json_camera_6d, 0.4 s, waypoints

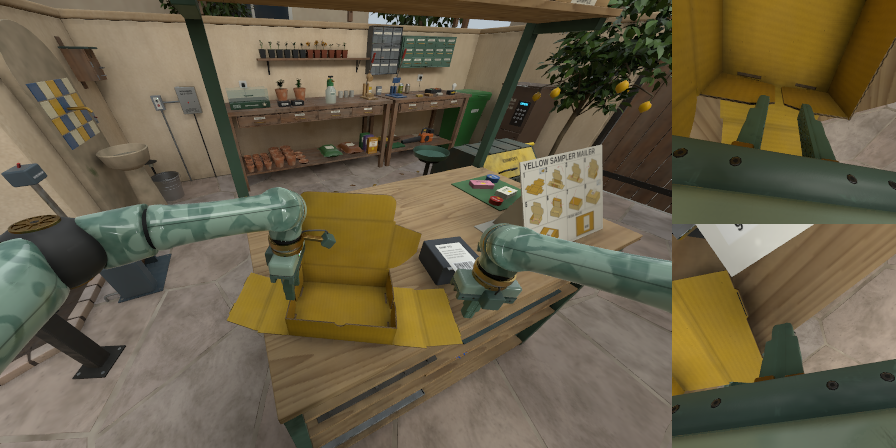R 309 206 526, 0 80 60, 100 6 -7, 0. L -102 149 525, -2 84 54, -9 54 -84, 33. Base. Head 0 37. Camera 513, 0 -80 -60
{"right": {"position": [0.309, 0.206, 0.526], "rotation": [0.093, -0.601, 0.794, 0.996, 0.058, -0.072], "gripper": 0.000}, "left": {"position": [-0.102, 0.149, 0.525], "rotation": [0.996, 0.065, -0.067, -0.092, 0.536, -0.839], "gripper": 0.033}, "base": [0.000, 0.000, 0.000], "head": [0.001, 0.648]}

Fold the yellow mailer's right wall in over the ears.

{"right": {"position": [0.304, 0.213, 0.533], "rotation": [0.093, -0.600, 0.795, 0.996, 0.058, -0.073], "gripper": 0.000}, "left": {"position": [-0.103, 0.160, 0.531], "rotation": [0.996, 0.066, -0.065, -0.090, 0.532, -0.842], "gripper": 0.036}, "base": [0.000, 0.000, 0.000], "head": [0.002, 0.648]}
